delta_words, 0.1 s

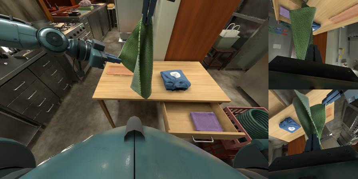R 39 62 347, -4 84 55, -96 -19 21, 3. L -72 211 357, 73 52 44, -46 -10 88, 3. Base. Head 0 49. Camera 1346, 0 75 66, 100 0 0

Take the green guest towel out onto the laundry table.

R right 5 down 3 away 1 ccw 7 tipright 5 close 1 L left 5 up 8 tipnear 1 cw 1 tipleft 4 close 1 B500500500 E500500
